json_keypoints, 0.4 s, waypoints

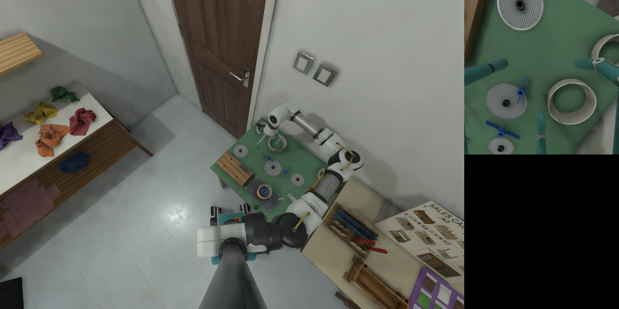R 561 -272 147, 3 5 -100, 61 -79 -2, 115, tips 0 -64 199, 55 32 200, -55 32 199. Base. Camera 88 -15 1079, 39 -3 -92, -9 -100 0
{"arm": {"points": [557.0, -278.4, 266.9, 519.5, -218.6, 148.7, 601.7, -325.3, 145.5], "thumb": [0.0, -64.2, 199.3], "index": [55.3, 32.0, 199.7], "middle": [-54.9, 31.6, 199.4]}, "base": [0.0, 0.0, 0.000]}

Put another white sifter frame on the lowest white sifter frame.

{"arm": {"points": [589.7, -284.9, 256.0, 594.7, -211.6, 139.4, 592.0, -347.1, 133.0], "thumb": [0.0, -63.8, 199.2], "index": [55.3, 32.2, 199.6], "middle": [-55.2, 31.9, 199.4]}, "base": [0.3, 0.0, 0.000]}
